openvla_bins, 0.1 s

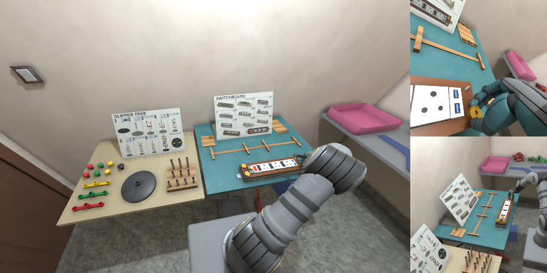R 530 151 752, -1 72 69, 61 -55 58, 14, tips 4 26 103, 20 50 104, 6 55 105. Base. Head -10 44. Camera 695, 0 -72 -69

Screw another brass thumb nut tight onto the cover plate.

128 128 128 128 129 129 0 128 128 128 128 128 128 128 128 128 128 128 128 128 128
